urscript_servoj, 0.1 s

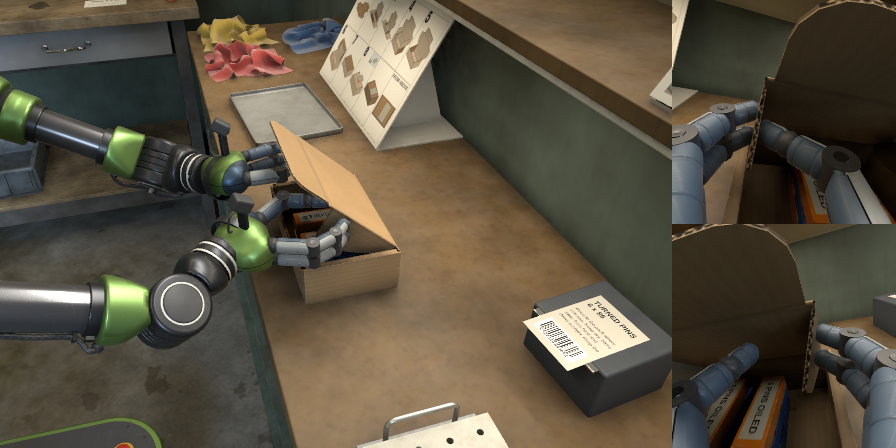R joints -9 -6 72 124 -51 -38, 578 -72 116, 99 15 6, 16 -98 -13, 45, tips 0 -29 145, 12 33 146, -12 32 146. L joints -12 -7 72 130 -46 -42, 575 74 115, 99 -9 6, -10 -99 13, 0, tips 0 -14 136, 12 -27 146, -12 -31 146. Torso joints 757. Base. Camera 436 -661 554, 20 78 -60, 97 -25 0
servoj([-0.1568, -0.1106, 1.2484, 2.1724, -0.8822, -0.6547]) # right
rq_move(165) # right
set_thumb([0.000, -0.029, 0.145]) # right
set_index([0.012, 0.033, 0.146]) # right
set_middle([-0.012, 0.032, 0.146]) # right
servoj([-0.2018, -0.1277, 1.2627, 2.2759, -0.8022, -0.7376]) # left
rq_move(255) # left
set_thumb([0.000, -0.014, 0.136]) # left
set_index([0.012, -0.027, 0.146]) # left
set_middle([-0.012, -0.031, 0.146]) # left
set_torso([0.757])
set_base([0.000, 0.000, 0.0000])

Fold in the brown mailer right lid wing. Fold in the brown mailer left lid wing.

servoj([-0.0952, -0.2331, 1.4018, 2.0698, -0.9025, -0.5438]) # right
rq_move(175) # right
set_index([0.012, 0.023, 0.145]) # right
set_middle([-0.012, 0.030, 0.146]) # right
servoj([-0.2006, -0.1264, 1.2590, 2.2716, -0.8132, -0.7339]) # left
set_thumb([0.000, -0.029, 0.123]) # left
set_index([0.012, -0.005, 0.139]) # left
set_middle([-0.012, -0.009, 0.141]) # left
set_base([0.000, 0.000, 0.0001])
